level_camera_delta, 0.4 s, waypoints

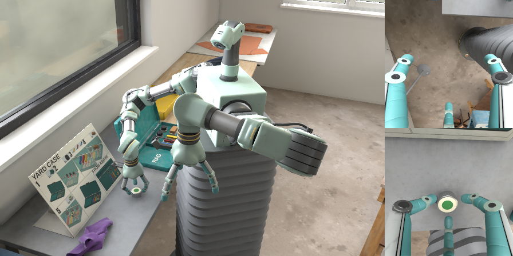R -216 1040 1185, 7 100 6, 73 -9 68, 55, tips 0 -36 146, 31 18 146, -31 17 147. L 8 632 746, 0 100 0, -26 0 97, 142, tips 0 82 147, 71 -41 147, -71 -41 147. Base. Camera 1079, 2 52 86, 100 -4 0

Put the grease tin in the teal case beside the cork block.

R501510500500500500501t500500500i500500500m500500500 L500500500500500500500 B500500500
